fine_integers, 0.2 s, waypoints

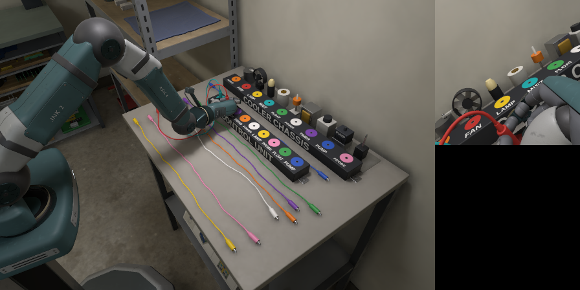R 682 292 905, 46 83 -32, 87 -50 -2, 0, tips 17 36 106, 19 57 109, 7 45 63. Base. Camera 349 -540 1537, 23 69 -69, 92 -38 -8
68239,29156,90453,-18739,-10663,-13225,0,1750,3618,10556,1874,5672,10883,656,4548,6289,0,0,0

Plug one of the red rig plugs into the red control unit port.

67994,29007,89952,-18801,-10629,-13132,0,2064,5517,9426,2342,3595,9297,658,4546,6299,-3,0,0
